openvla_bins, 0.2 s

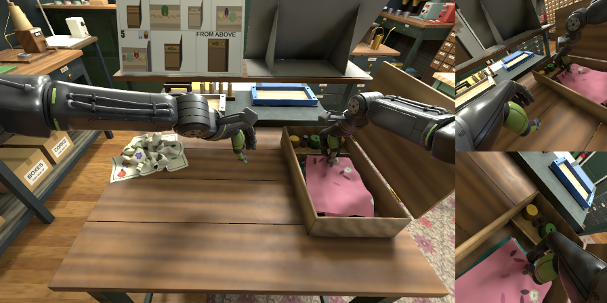R 335 23 711, 4 92 38, -16 -37 91, 0, tips 13 34 123, 21 47 125, 7 48 126, -13 47 122, -28 49 109. L 54 3 556, 36 72 60, -36 70 -62, 36, tips 15 -21 124, 21 -72 125, 4 -73 125, -13 -73 122, -28 -75 109. Base. Head 0 40. Camera 539, 1 -76 -65

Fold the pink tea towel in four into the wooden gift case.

128 128 130 124 128 129 0 128 128 128 128 128 128 128 128 128 128 128 128 128 128 128 118 129 127 127 125 136 98 128 128 128 128 128 128 128 128 128 128 128 128 128 128 128 128 128 128 128 128
